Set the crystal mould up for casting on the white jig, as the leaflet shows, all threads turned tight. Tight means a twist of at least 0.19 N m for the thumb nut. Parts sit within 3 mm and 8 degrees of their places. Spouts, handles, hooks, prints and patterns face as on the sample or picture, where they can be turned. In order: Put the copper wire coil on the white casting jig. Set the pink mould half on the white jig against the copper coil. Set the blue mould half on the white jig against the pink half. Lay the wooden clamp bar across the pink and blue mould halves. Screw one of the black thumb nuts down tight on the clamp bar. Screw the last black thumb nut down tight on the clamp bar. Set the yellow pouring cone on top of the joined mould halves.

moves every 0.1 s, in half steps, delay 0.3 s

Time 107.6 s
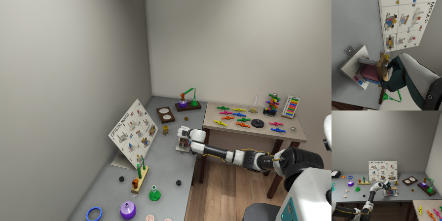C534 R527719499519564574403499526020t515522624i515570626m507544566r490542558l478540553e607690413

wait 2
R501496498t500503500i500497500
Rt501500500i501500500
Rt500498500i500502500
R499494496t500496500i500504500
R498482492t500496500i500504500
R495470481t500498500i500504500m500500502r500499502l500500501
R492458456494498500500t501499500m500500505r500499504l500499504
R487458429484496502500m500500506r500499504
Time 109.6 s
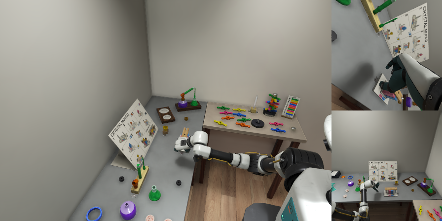C534 R520719455508591541401503512028t515517624i515577626m507544574r490540566l478539559e613695409

R484520401466490503500
R487520412470492504500
R489514435476494502500
R492508455484496502500
R496502476492498502500
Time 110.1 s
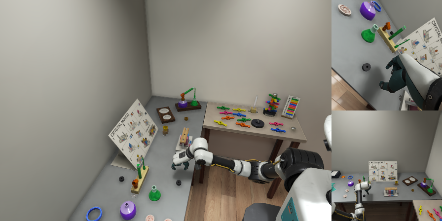C534 R515726428502599511400502502028t515517624i515577626m507544574r490540566l478539559e611700401

R499500488496498501500
R499498496
R499498498
hold
hold
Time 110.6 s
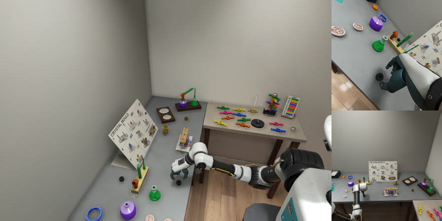C534 R514728419500600500400500498028t515517624i515577626m507544574r490540566l478539559e611701398

hold
R502506499i500498499
R502518501t500505500i500494499r500500499
R502530499t500503500i500497500r500500501
R499536498t500505500i500496500r500500499
R499534498498500501500i500497500r500500501
R501526498t500506500i500496500
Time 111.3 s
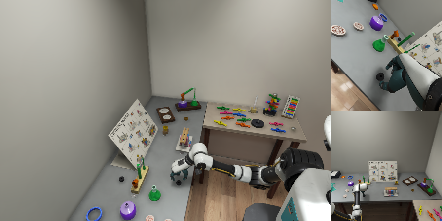C534 R514730419500600500400500498026t515518624i515574625m507544574r490540566l478539559e611702398

R502512499t500504500i500496500
Rt500504500i500496500
R499498498t500504500i500496500
R499494498t500501500i500499500r500500499
R501484502t501506498i501494498m500500499r500500498l500500499
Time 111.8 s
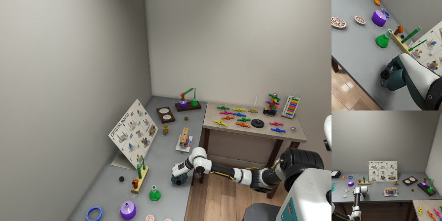C534 R514738419500600499400500498016t515525624i515569625m507544574r490540567l478539559e612703395

R501470512t501511497i502488497m500500497r500500497l501500497
R506460544t501513496i502487496r500500497
R512456575500498500500t501513497m500500497r500500497l501501497
R517454595m500500497r500500497
R517452601500498500500i501488497m500500497r500500497l501501498
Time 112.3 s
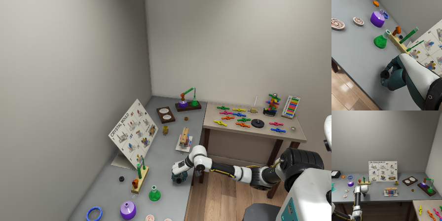C534 R514733423500600500400500498012t515527624i516566625m507544571r490540564l479539557e613700401

R517450603500496500500m500500497r500500497l500500498
R517450601
R517450601m500500497r500501497l500500498
R517450601502498499500
R517450601502496499500m500500497r500501498l500501498
